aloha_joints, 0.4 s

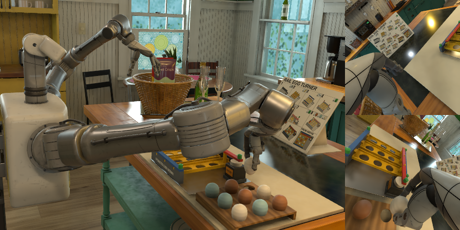R joints 96 79 -83 97 130 -60 -39, 643 -294 123, 0 0 -100, 33 94 0, 22, tips 14 24 134, 17 76 135, 7 47 72, -11 44 64. L joints 68 88 -22 117 100 -90 31, 543 359 296, 0 0 -100, -94 34 0, 104, tips 9 10 133, 25 -112 135, 6 -113 135, -11 -113 131. Torso joints 570. Base. Camera -71 -1136 561, 44 86 -27, 89 -44 4
[1.193, 1.541, -0.381, 2.038, 1.745, -1.574, 0.549, 1.00, 0.009, 0.010, 0.133, 0.025, -0.112, 0.135, 0.006, -0.113, 0.135, -0.011, -0.113, 0.131, 1.668, 1.371, -1.452, 1.690, 2.273, -1.055, -0.685, 0.21, 0.014, 0.024, 0.134, 0.017, 0.076, 0.135, 0.007, 0.047, 0.072, -0.011, 0.044, 0.064, 0.570, 0.000, 0.000, 0.000]

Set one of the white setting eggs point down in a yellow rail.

[1.194, 1.540, -0.382, 2.037, 1.744, -1.574, 0.549, 1.00, 0.009, 0.010, 0.133, 0.025, -0.112, 0.135, 0.006, -0.113, 0.135, -0.011, -0.113, 0.131, 1.766, 1.283, -1.450, 1.757, 2.223, -1.019, -0.482, 0.07, 0.015, 0.038, 0.132, 0.018, 0.062, 0.132, 0.007, 0.047, 0.068, -0.011, 0.045, 0.061, 0.570, 0.000, 0.000, 0.000]
